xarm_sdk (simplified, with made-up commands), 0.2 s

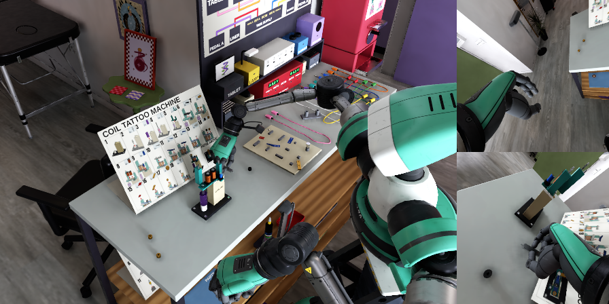R 453 -401 930, 0 0 -100, 61 79 0, 2, tips 18 34 106, 18 57 108, 7 44 64, -10 42 57, -22 42 52. L 470 254 1197, 0 0 -100, -98 18 0, 21, tips 15 -29 124, 24 -65 125, 6 -65 126, -10 -40 66, -21 -40 59. Base. Camera 514 702 1950, -5 -76 -65, -100 6 0
right.set_servo_cartesian([453.5, -401.2, 929.7, -179.9, -0.1, 142.1])
right.set_gripper_position(14)
right.move_thumb(17.7, 34.2, 106.0)
right.move_index(18.4, 57.2, 107.7)
right.move_middle(6.7, 44.4, 64.1)
right.move_ring(-9.6, 41.7, 57.4)
right.move_little(-21.8, 41.5, 52.2)
left.set_servo_cartesian([470.1, 253.9, 1197.2, 179.7, -0.1, -100.2])
left.set_gripper_position(190)
left.move_thumb(14.9, -28.6, 124.2)
left.move_index(23.8, -65.1, 125.1)
left.move_middle(5.9, -65.1, 125.6)
left.move_ring(-9.6, -40.2, 65.9)
left.move_little(-21.0, -39.6, 59.2)
base.move(0.0, 0.0, 0.0)

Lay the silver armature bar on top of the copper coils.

right.set_servo_cartesian([457.3, -391.4, 968.4, -179.8, -0.1, 136.1])
right.set_gripper_position(0)
right.move_thumb(18.3, 36.7, 104.8)
right.move_index(19.0, 53.9, 106.0)
right.move_middle(6.6, 44.4, 64.0)
right.move_ring(-9.7, 41.0, 57.8)
right.move_little(-21.5, 41.5, 52.1)
left.set_servo_cartesian([469.7, 254.1, 1197.4, 179.8, -0.1, -100.2])
left.set_gripper_position(191)
left.move_thumb(14.7, -28.6, 124.2)
left.move_middle(5.8, -65.1, 125.6)
left.move_ring(-9.7, -40.1, 65.8)
left.move_little(-20.8, -39.6, 59.2)
base.move(0.1, -0.2, 0.0)
